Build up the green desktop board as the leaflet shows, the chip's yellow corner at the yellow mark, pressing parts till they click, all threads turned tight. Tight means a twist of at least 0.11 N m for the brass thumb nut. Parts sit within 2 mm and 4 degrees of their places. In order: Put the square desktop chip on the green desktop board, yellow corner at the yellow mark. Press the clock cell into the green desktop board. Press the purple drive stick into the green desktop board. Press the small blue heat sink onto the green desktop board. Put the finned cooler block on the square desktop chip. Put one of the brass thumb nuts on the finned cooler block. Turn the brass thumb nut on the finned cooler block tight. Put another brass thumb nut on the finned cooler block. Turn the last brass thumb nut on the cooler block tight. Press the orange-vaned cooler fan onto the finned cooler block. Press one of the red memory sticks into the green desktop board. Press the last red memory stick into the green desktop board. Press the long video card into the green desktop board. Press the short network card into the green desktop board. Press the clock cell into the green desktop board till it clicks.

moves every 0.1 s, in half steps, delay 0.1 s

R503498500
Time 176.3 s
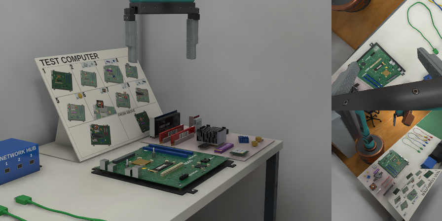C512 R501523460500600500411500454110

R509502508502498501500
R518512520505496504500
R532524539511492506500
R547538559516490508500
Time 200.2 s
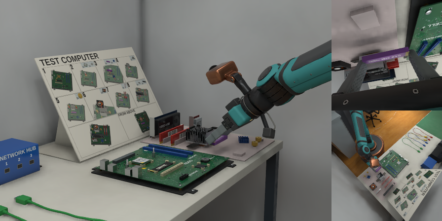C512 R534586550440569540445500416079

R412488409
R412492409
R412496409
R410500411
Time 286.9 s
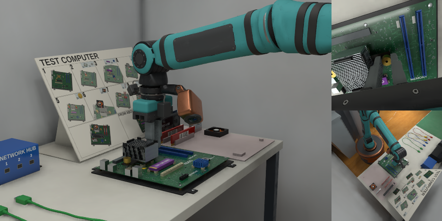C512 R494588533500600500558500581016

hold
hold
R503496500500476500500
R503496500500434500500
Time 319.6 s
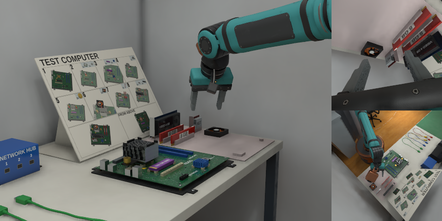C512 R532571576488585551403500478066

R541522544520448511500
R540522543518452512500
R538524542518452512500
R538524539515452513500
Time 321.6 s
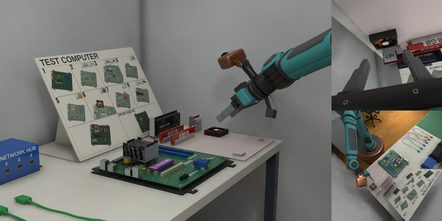C512 R547582593440567544441500419066

R492508504
R482520509
R474536515
R470540517
R474536515
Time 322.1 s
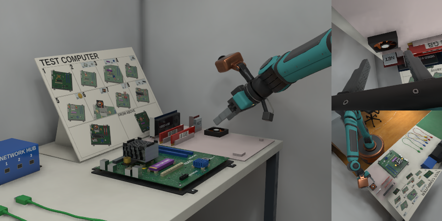C512 R545585595440567544441500419066

R480528512
R486522507
R492516504
R496510502
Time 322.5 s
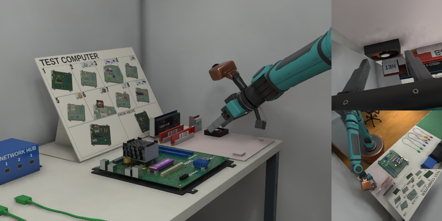C512 R541591597440567544441500419066

hold
R498498499
hold
hold
R500498497500500500460
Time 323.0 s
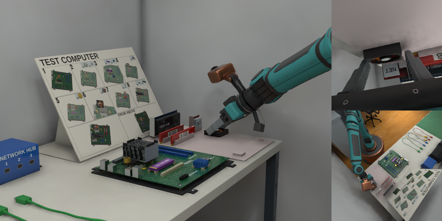C512 R540593598440567544441500419066

R500498497500500500460
R500498497500500500460
R500498497500500500490
R500490497500500500490
R500476497500500500490
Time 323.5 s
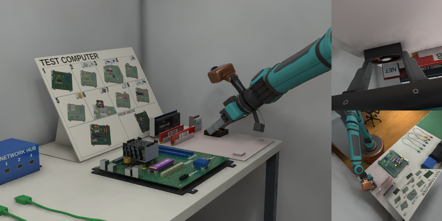C512 R540593598440567544441500419055

R495464491
R485462477
R469464456500498500500
R451462434
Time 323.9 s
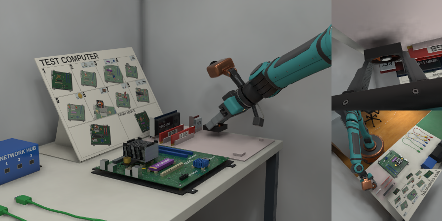C512 R538588596440567544441500419055

R439460414
R429460403500498500500
R428464399
R426466398
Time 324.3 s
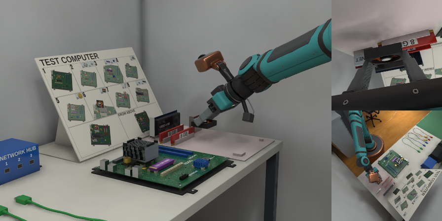C512 R527581581440567543442500419055

R426468398499498502500
R426470398
R426472398500496500500
R425474397
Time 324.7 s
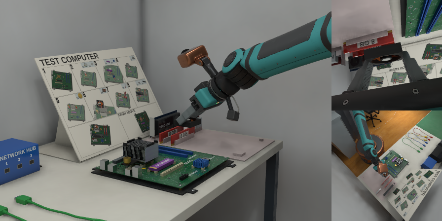C512 R514576562439567543442500418055

R425474397
R426478395499498502500
R426480395
R426482395499496502500
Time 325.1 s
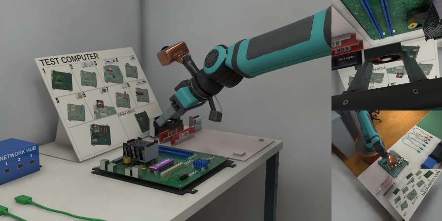C512 R500572544439567542443500418055

R429488400
R436496411
R451504431500498500500
R468510453
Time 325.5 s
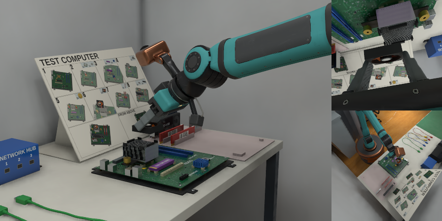C512 R488571527438567541444500417055

R485510474
R495506488
hold
hold
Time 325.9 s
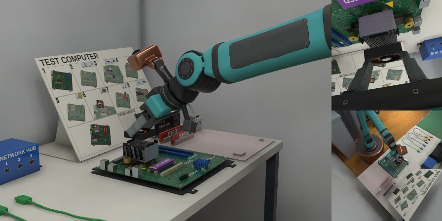C512 R484573522438567541445500416055

hold
hold
hold
R503496500
R504496501
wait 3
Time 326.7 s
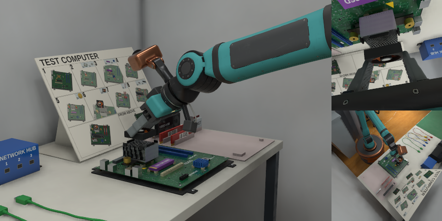C512 R485573522438567541445500416055

R503510500
R504520501
R504524501
R503520500
R500516500
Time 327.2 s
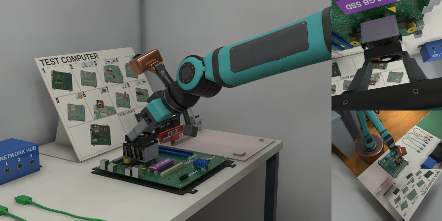C512 R485576522438567541445500416055

R500516500
R499522502
R500520500
R499520502
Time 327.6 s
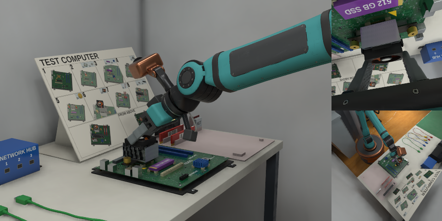C512 R485578522437566541445500416055

hold
R502512501
R502506501
R503498500
R503494500
R504492498
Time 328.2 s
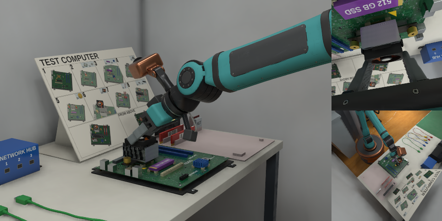C512 R485578522438567541445500416055

hold
hold
R503492500500500500510
R503492500500500500509
hold
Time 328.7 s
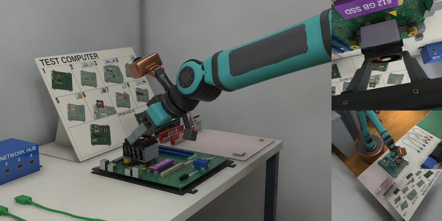C512 R485578522438567541445500416065

hold
R503488500
R504470501500502500500
R506458508500508500500
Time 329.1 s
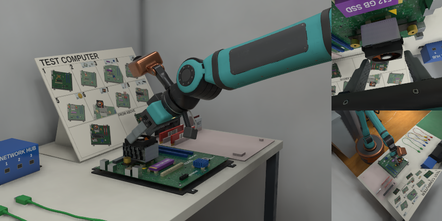C512 R485577523438567541445500416064

R512458520500518500500
R516468534500528500500
R522476546502538501500
R526484553502544501500
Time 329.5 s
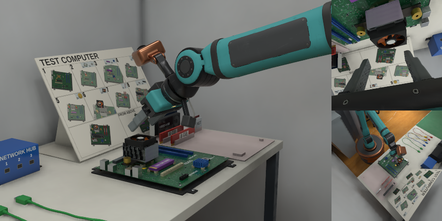C512 R487570527444567548435500424064

R530490555502546501500
R530494555500546500460
R530498555500548500460
R530502555501548498460
